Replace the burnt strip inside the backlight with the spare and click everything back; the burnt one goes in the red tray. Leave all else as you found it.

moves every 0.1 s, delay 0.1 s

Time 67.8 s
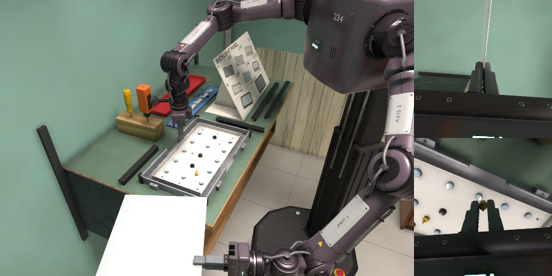C536 R476666486500600500497500600013e516570543 L493666356400500505500400500001e602604368

R481500514500517501500
R481502514500517501500
R481505513500517500500
R484509511500514500500
R488514509500511501500
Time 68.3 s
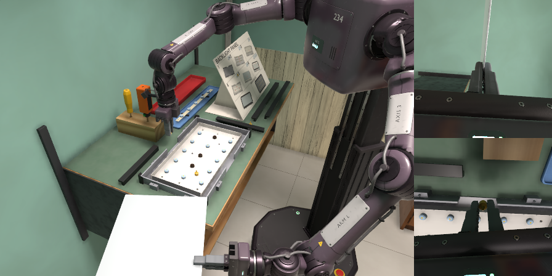C536 R464667494500600500534500594013e516572539 L493666356400500505500400500001e603604368

R494523506500507501500
R498528503
R501525502
R502517501
R502508501
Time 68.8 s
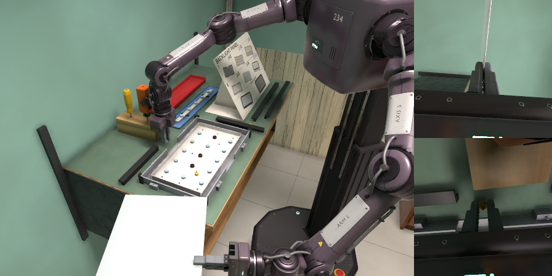C536 R460680496500600500544500590013e517579532 L493666356400500505500400500001e603604368

hold
R502500502
hold
R502500502500500500514
R502500502500500500513
hold
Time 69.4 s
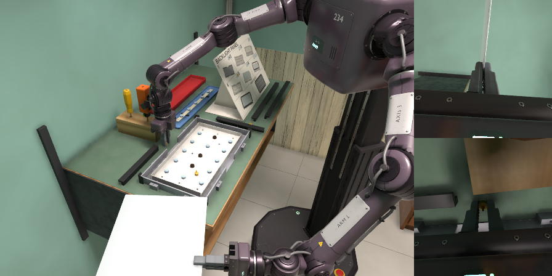C536 R460682496500600500544500590013e518580530 L493666356400500505500400500001e602604368

hold
hold
hold
hold
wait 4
R503499501
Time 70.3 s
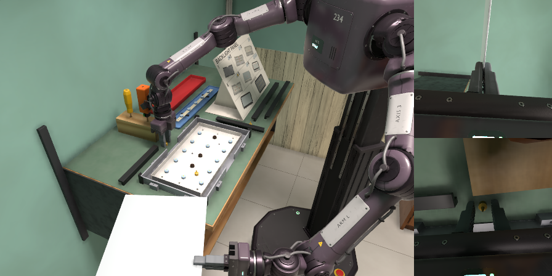C536 R459682496500600500544500590026e518580530 L493666356400500505500400500001e603604368

hold
R503499502
hold
hold
R502488501
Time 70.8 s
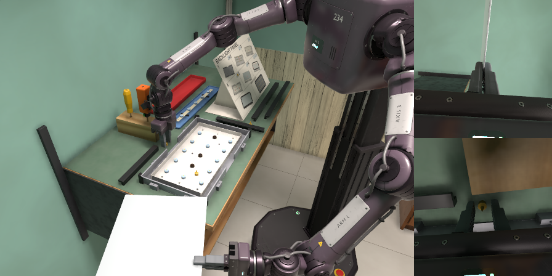C536 R460682496500600500544500590026e518580531 L493666356400500505500400500001e603604368

R503477501e496486507
R503470501
R505468498500498500500
R509472491500495500500
R514479484500492499500
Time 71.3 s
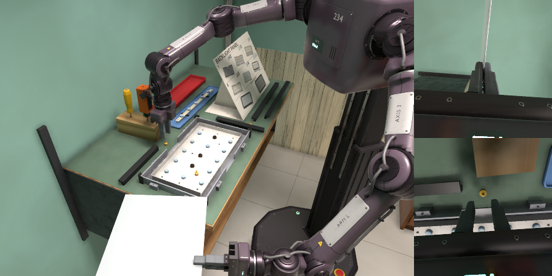C536 R461669495499600500542500591026e516573537 L493666357400500505500400500001e602604368

R518485477500489499500
R521489472500486500500
R525494468499483500500
R527498466500482500500e498498480
R527499465500482500500e499498478
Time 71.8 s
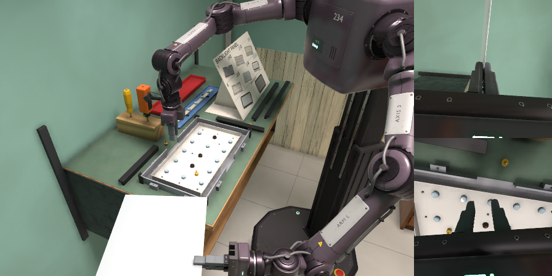C536 R472663480500600500517500599026e515570536 L493666356400500505500400500001e602604368

R526499464500482500500e500500475
R526500466500483500500e500500473
R526500466500483500500
R525501467499483500500
R523503470499484500500
